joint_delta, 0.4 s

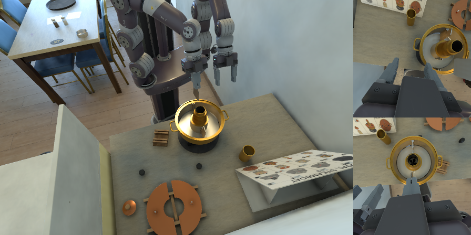R joints -33 -8 6 115 -18 53 53, 363 -56 321, 34 -7 -94, -19 -98 0, 3. L joints -16 -5 -4 133 2 28 -2, 388 93 286, 44 -14 -89, -29 -96 0, 70. Torso joints 646. Base. Camera 795 -389 877, -50 26 -83, 52 85 -5

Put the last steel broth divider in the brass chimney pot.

R480527558545444407668498 L500501503504501491499500 T504 B500500500
